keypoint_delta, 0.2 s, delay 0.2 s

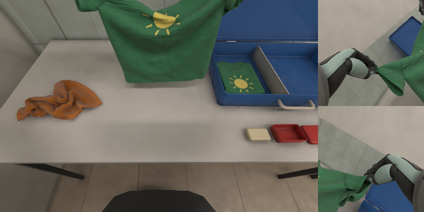R 190 75 405, -41 82 40, -7 -47 88, 0, tips 11 36 104, 18 38 104, 3 38 105. L -193 75 402, 40 82 41, -37 55 -75, 0, tips 15 -38 103, 19 -48 106, 4 -41 104. Base. Head 0 44. Camera 497, 0 83 55, 100 0 0

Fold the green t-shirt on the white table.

R502503518503500502503494510t506529484i496480489m501490494 L497503517500497506499496506t501477487i496523489m500507496 B500500500
